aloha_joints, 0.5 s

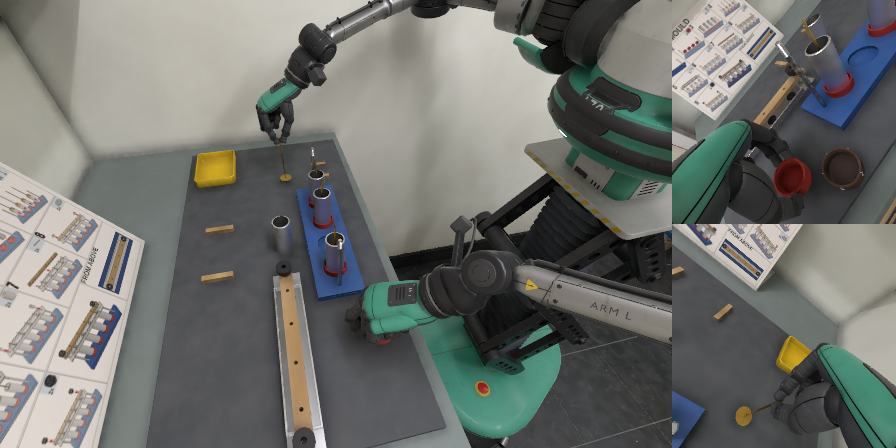R joints 98 59 -104 89 69 -48 40, 605 -310 136, 1 0 -100, 100 0 1, 0, tips 15 38 124, 17 53 126, 7 43 72, -10 40 64, -22 39 58. L joints 92 59 -112 113 44 -40 56, 496 164 53, 5 -1 -100, -92 38 -5, 39, tips 15 -19 124, 24 -72 126, 6 -73 125, -10 -41 62, -22 -39 56. Torso joints 310. Base. Camera 619 401 551, -15 -69 -71, -98 21 0
[1.611, 1.022, -1.963, 1.974, 0.770, -0.699, 0.977, 0.40, 0.015, -0.019, 0.124, 0.024, -0.072, 0.126, 0.006, -0.073, 0.125, -0.010, -0.041, 0.062, -0.022, -0.039, 0.056, 1.703, 1.033, -1.811, 1.549, 1.210, -0.845, 0.693, 0.00, 0.015, 0.038, 0.124, 0.017, 0.053, 0.126, 0.007, 0.043, 0.072, -0.010, 0.040, 0.064, -0.022, 0.039, 0.058, 0.310, 0.000, 0.000, 0.000]

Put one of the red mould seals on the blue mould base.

[1.773, 0.925, -1.848, 2.110, 0.914, -1.015, 0.996, 0.25, 0.016, -0.024, 0.124, 0.023, -0.069, 0.125, 0.006, -0.071, 0.125, -0.010, -0.042, 0.060, -0.022, -0.040, 0.055, 1.704, 1.033, -1.810, 1.547, 1.213, -0.845, 0.690, 0.00, 0.015, 0.040, 0.124, 0.017, 0.051, 0.125, 0.007, 0.043, 0.072, -0.010, 0.040, 0.064, -0.021, 0.039, 0.058, 0.310, 0.000, 0.000, 0.000]
